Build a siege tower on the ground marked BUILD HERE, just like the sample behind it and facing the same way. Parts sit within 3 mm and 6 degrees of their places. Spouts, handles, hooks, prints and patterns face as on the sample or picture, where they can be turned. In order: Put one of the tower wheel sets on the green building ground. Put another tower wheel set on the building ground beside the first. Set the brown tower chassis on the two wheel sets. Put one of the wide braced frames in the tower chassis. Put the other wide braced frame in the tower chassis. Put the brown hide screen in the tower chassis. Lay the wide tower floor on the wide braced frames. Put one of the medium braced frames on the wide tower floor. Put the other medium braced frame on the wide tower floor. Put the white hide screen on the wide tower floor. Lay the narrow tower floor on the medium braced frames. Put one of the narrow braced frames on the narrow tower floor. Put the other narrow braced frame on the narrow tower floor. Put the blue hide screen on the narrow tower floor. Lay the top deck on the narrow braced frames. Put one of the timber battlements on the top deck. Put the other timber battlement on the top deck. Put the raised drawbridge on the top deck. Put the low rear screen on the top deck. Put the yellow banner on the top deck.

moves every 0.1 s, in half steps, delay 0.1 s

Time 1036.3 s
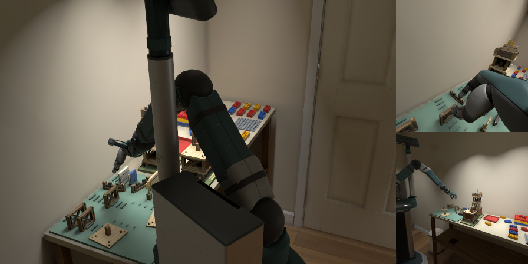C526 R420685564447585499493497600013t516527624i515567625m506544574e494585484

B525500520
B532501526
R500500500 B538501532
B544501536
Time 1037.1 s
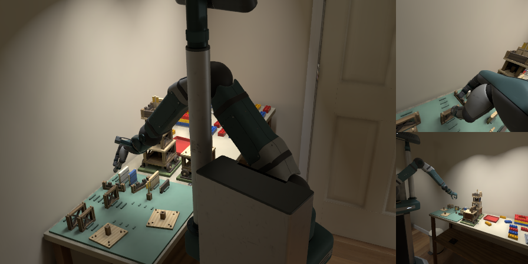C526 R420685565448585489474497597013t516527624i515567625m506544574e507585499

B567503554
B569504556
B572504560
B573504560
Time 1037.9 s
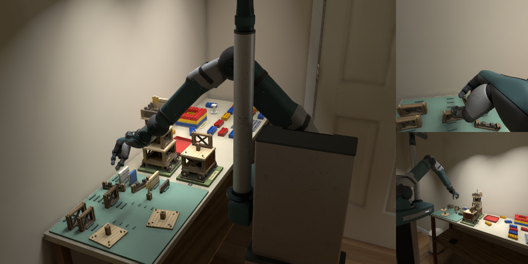C526 R420685568455585472443497582013t516527624i515567625m506544574e524585536

B570504558
B567504555
B564504552
B560503548
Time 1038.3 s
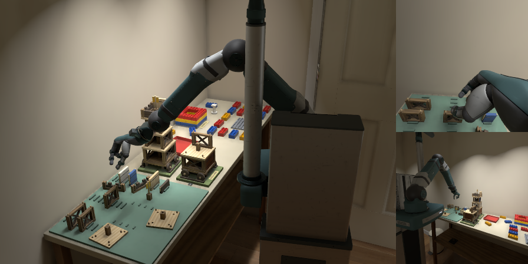C526 R419685569460584464430497571013t516527624i515567625m506544574e527585555

B556503544
R500500500 B551503540
B545502536
R500500500 B539502530
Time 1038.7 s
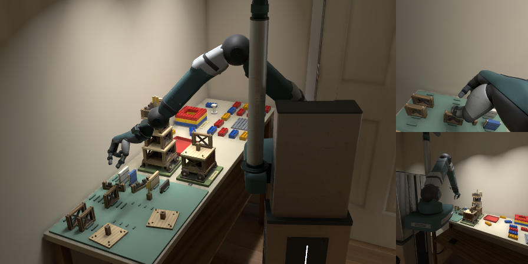C526 R418685570465585459421497561013t516527624i515567625m506544574e527585571

B532502526
B526501520
B519501512
R501498502 B512501508
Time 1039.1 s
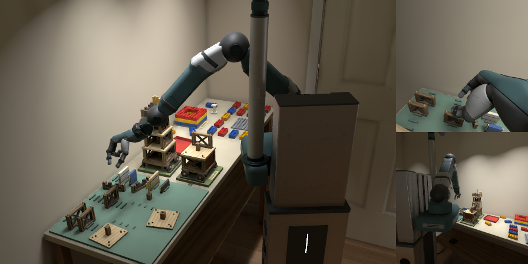C526 R418685571468585457417497555013t516527624i515567625m506544574e526585581

hold
hold
hold
R500500500
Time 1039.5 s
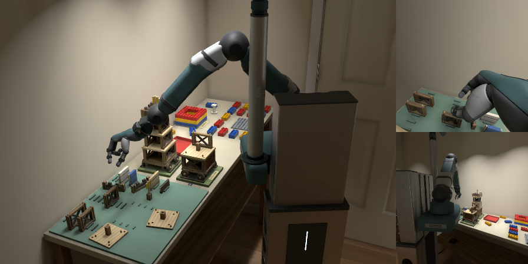C526 R418685573469585457416497555013t516527624i515567625m506544574e526585584

hold
hold
hold
hold
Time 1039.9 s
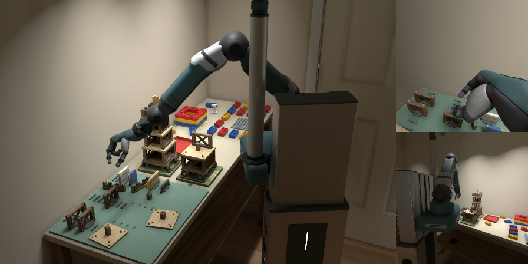C526 R418685572469585457416497554013t516527624i515567625m506544574e526585583

hold
R486506487500498500500 B500500500
R468514473500496500500
R449526456500494500500
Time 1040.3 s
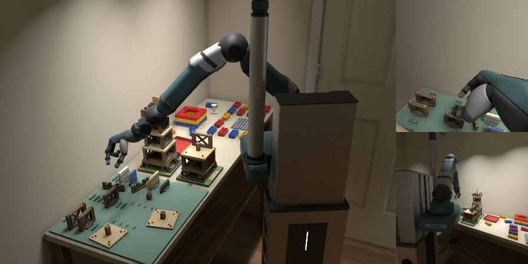C526 R416686570469585456416497553013t516527624i515567625m506544574e525586583

R435532445500492500500
R429534437500492500500
R427534434500492500500
R426536432498492501500
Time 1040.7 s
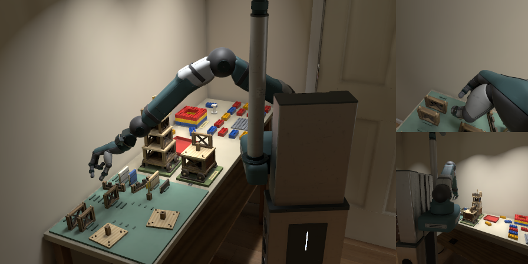C526 R402692558473585454413498548013t516527624i515567625m506544574e516597579

R426538437498492501500
R439546448
R457554462498496501500
R476550479
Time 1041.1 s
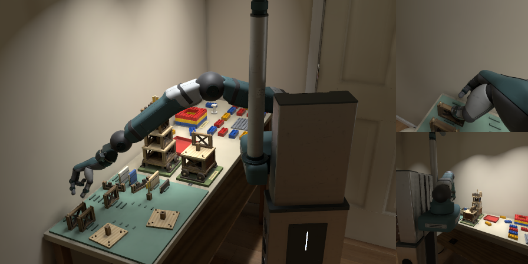C526 R388702546475585453410499544013t516527624i515567625m506544574e506616573

R490542492
R499524498
R501508502501500502500
hold
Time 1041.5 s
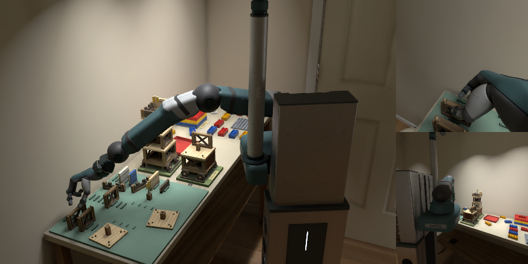C526 R386709544475584452410498543013t516527624i515567625m506544574e503625572

hold
R500510500
R500522500
R500528500
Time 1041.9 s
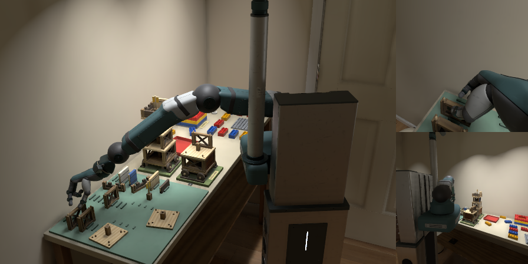C526 R386710544475584453410498543013t516527624i515567625m506544574e503626572

R501526502
R501514502
hold
R500500500
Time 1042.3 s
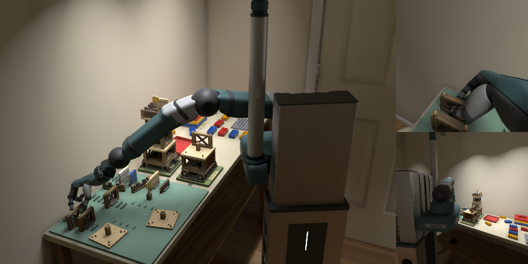C526 R386715544475584453410498543013t516527624i515567625m506544574e502629572

hold
Rt499503501i500495500
hold
Rt500504500i500495500
Rt500505500i500495500
Rt500505500i500495500
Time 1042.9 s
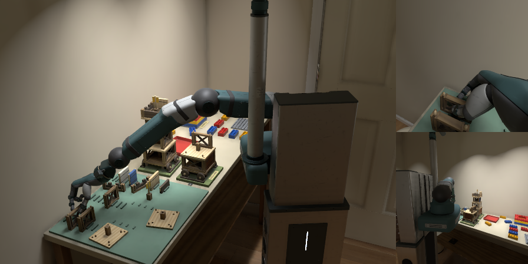C526 R386715544475584453410498543008t515530625i516562626m506544574e502629572

Rt500505500i501494500
Rt500505500i501494500
Rt500503499i500497499
Rt500507497i501493497m500500498
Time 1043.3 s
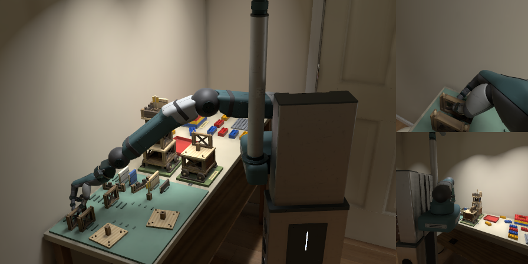C526 R386715544475584453410498543002t515534625i516558626m506544574e502629572

Rt501510496i502491496m500500497
R500496500m500500497
R500476500i501491497m500500497
R503454501m500500497
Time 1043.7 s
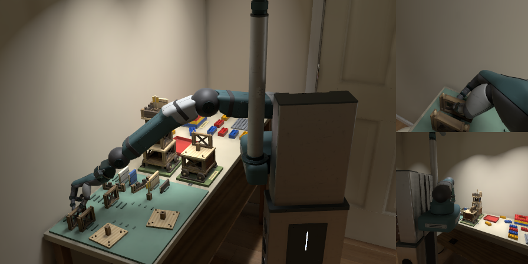C526 R386714544475584453410498543001t515535624i517557625m506544572e502629572

R511434507m500500497
R523426516
R541428530502502499500t501509498m500500497
R559440542500504500500
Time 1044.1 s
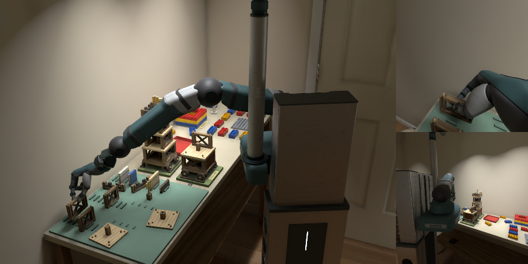C526 R388702546475584453410497544001t515535624i516557625m506544568e505618573

R575456553499506498500
R585470562499508498500m500500497
R587480562501508497500
R584486560502508499500
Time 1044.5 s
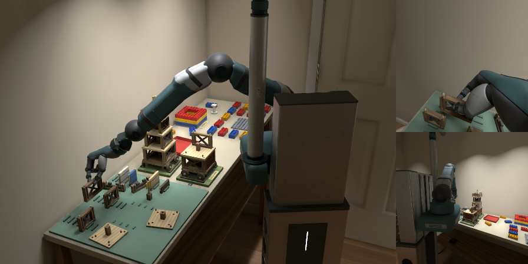C526 R403692557472584454412497548001t515535624i516557625m506544566e515599577

R568488548500506500500m500501498
R548492534499506498500
R523496516
R507500505
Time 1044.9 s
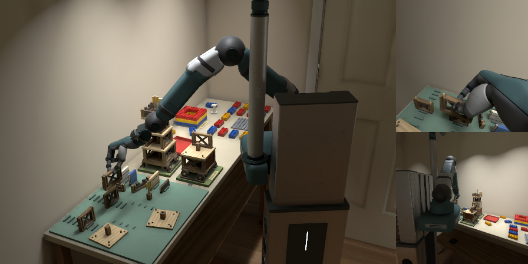C526 R417690567470584455415497552001t515535624i516557625m507545563e524588582

hold
hold
hold
B497500497
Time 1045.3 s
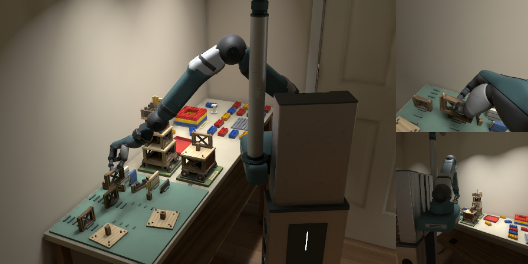C526 R418690568470585456415498553001t515535624i516557625m507545563e524587582

B491500492
B483500486
B476500481
B469501476
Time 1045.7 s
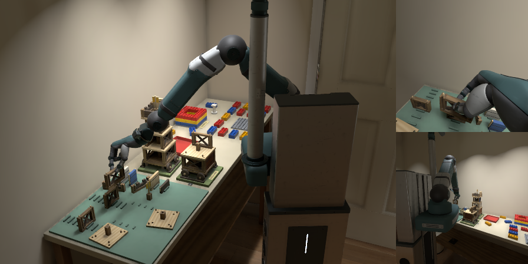C526 R418690568469585457417498555001t515535624i516557625m507545563e524588580

R501500502 B463501471
B457501467
B452501462
B447502456
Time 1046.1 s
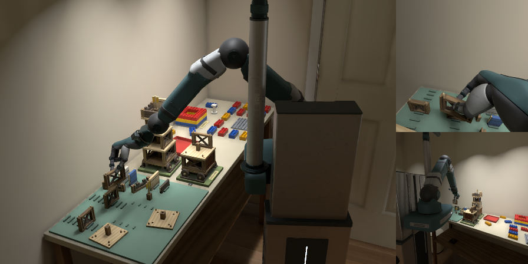C526 R418690567465585460422498563001t515535624i516557625m507545563e525588570

R499500503500500500500 B442502451
B437503448
B434503445
B431504442
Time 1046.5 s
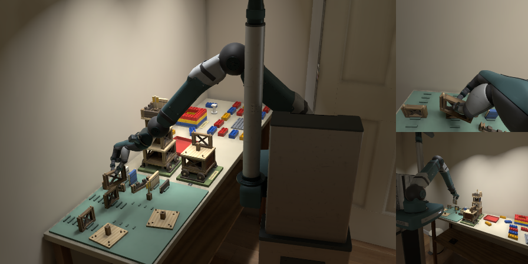C526 R419690567460585465432498574001t515535624i516557625m507545563e525588554

B429504442
R501498502 B427504440
B426504440
B425504438
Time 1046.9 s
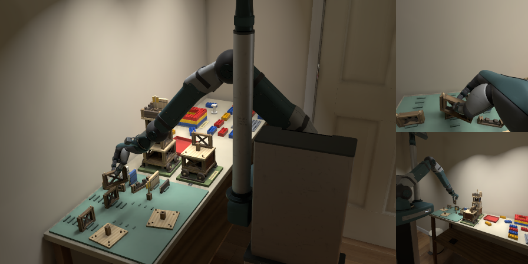C526 R419689566454585473446498584001t515535624i516557625m507545563e521588535

B426504439
B427505439
B429504441
B431504444
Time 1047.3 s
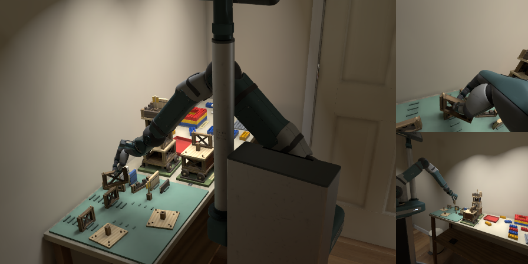C526 R420689565450585482463498593001t515535624i516557625m507545563e514587515

B434504447
B437504448
B442503454
B446503457
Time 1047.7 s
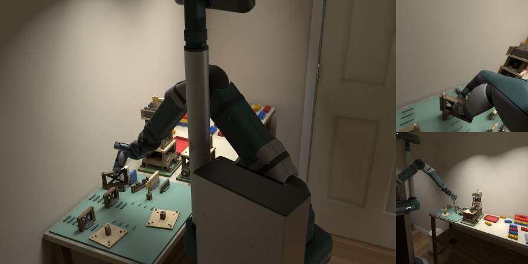C526 R419689564448585490478498598001t515535624i516557625m507545563e505587499

R500500500 B452502461
B457502466
B463502471
B470502476
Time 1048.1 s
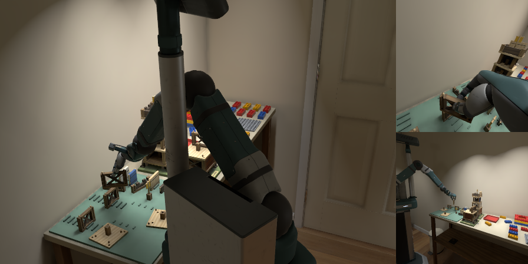C526 R419689563447585496490498599001t515535624i516557625m507545563e496587489

R500500500 B476501483
B483501490
R499500498 B490501494
hold
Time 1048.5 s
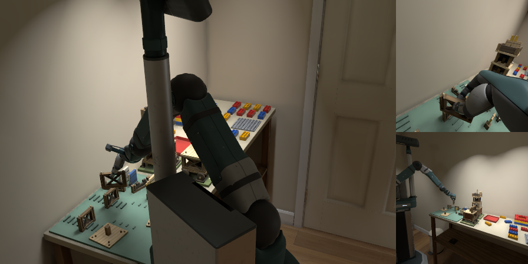C526 R418690562447585499495498600001t515535624i516557625m507545563e491588483

hold
hold
hold
Rt502509497
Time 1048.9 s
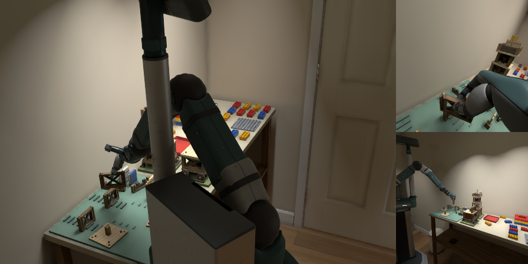C526 R418690562447585499494498600001t515535624i516557625m507545563e490588483

hold
hold
hold
R516496511500504500500 B500500500
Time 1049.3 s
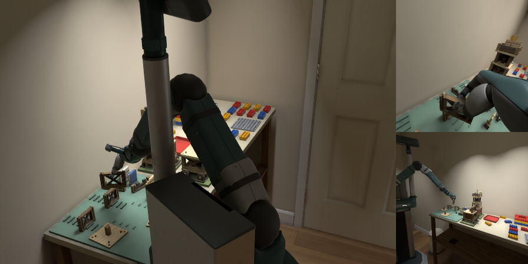C526 R418690562447585499495498600001t516535624i516557625m507545563e490587483

R535492524500508500500
R558488540500512500500
R573486550500516500500
R582484556501518502500
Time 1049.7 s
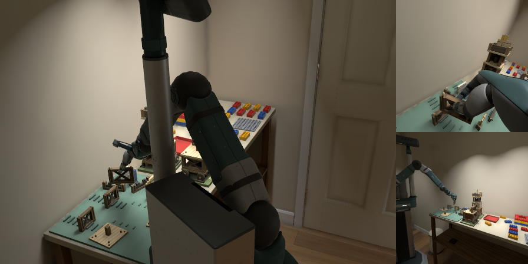C526 R427688568447585502501498600001t516535624i516557625m507545563e493587484

R586482561503518501500
R586482561502518499500
R586484561500518500500
R586484561500518500500
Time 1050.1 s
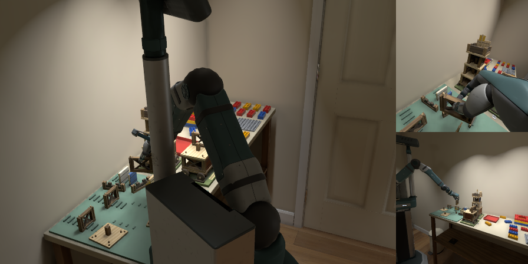C526 R444684581447584510514498599001t516535624i516557625m507545563e500585487

R588484560500518500500
R588482560502518499500
R589482561502516499500
R587482562502516499500
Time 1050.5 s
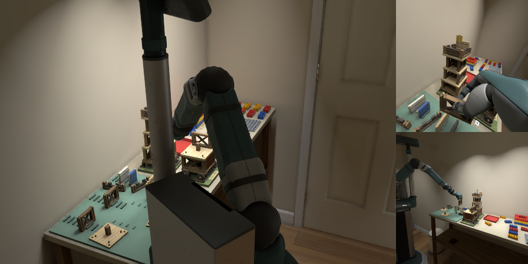C526 R462681594448584517527497596001t516535624i516557625m507545563e507586490

R586484561501516502500
R586484561501516502500
R587486558500516500500
R577502552502514499500
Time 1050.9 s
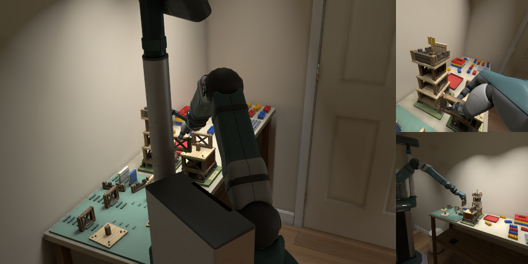C526 R479677607450584523538497592001t516535624i516557625m507545563e513588494

R561520541503510501500
R536534523
R517536509500502500500
R505524501
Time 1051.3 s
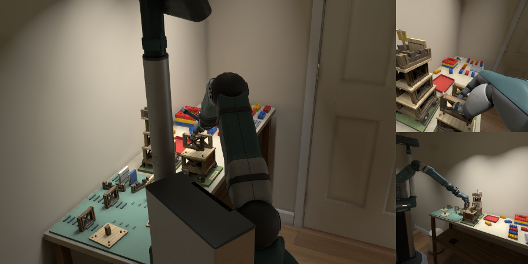C526 R489682614452584526544497590001t516535624i516557625m507545563e517593500

hold
hold
hold
hold
R500504500
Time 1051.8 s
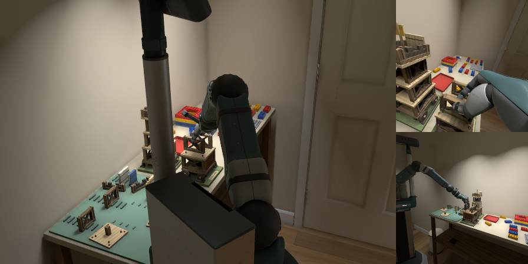C526 R490684615452584526544497590001t516535624i516557625m507545563e517594501

R500508500
R500510500
R500508500
R499510498
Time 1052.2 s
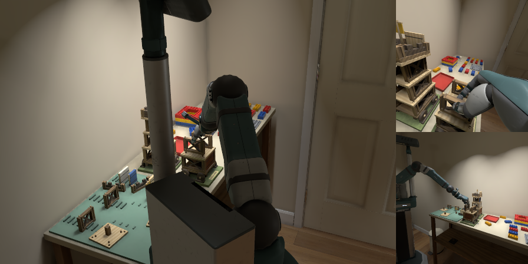C526 R490686615452584526544497590001t516535624i516557625m507545563e517595501

R499512498
R500512500
R500512500
R500508500
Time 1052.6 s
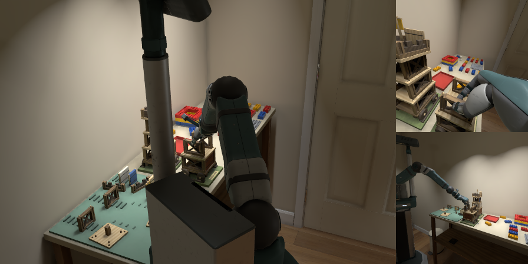C526 R490688615452584526544497590001t516535624i516557625m507545563e517596502

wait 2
Rt500504499i501495499
Rt499500500i500500501
Rt500498500i500502500
Rt500496500i499504499
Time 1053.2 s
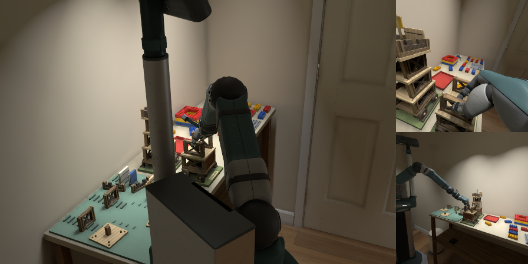C526 R490689615452584526544497590003t516534624i516559627m507545562e516597503

Rt500494500i499506499m500500502
Rm500497504
Rt500498500m500499505
Rt499500500i500501500m500498505
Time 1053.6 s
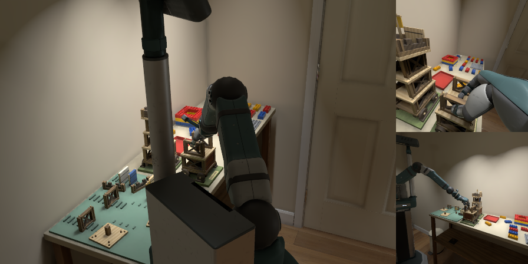C526 R490689615452584526544497590010t516529624i515564625m507543565e516597503

Rm500500507
hold
R500490500m500501504
R500476500
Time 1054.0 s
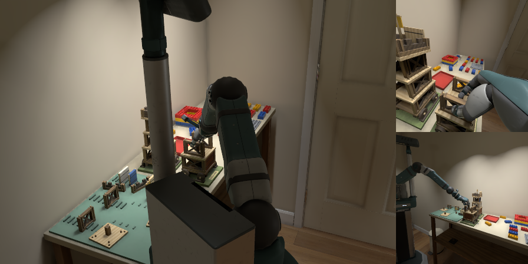C526 R490689615452584526544497590010t515529624i515565625m507543572e516597503

R496462498502498499500m499500501
R488454495501494495500
R474464492500486488500m500500501
R462484490499478482500
